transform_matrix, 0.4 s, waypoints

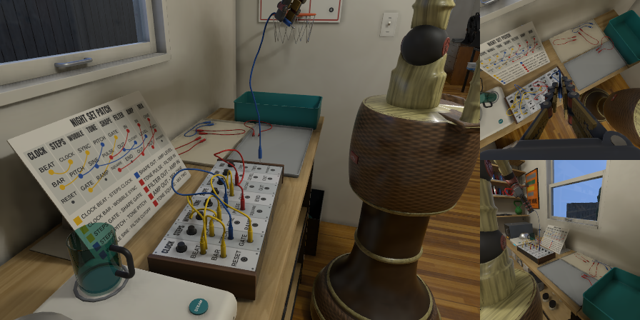R 528 243 1315, 34 -37 -87, -74 -67 0, 8. Base. Camera 687 1012 1318, -7 -90 -42, -100 8 0
matrix: 0.584 -0.739 0.335 0.528 -0.642 -0.673 -0.367 0.243 0.497 -0.001 -0.868 1.315; gripper: 0.008
base: 0.000 0.000 0.000

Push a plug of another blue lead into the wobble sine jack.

matrix: 0.583 -0.740 0.334 0.528 -0.643 -0.672 -0.366 0.243 0.496 -0.002 -0.868 1.315; gripper: 0.000
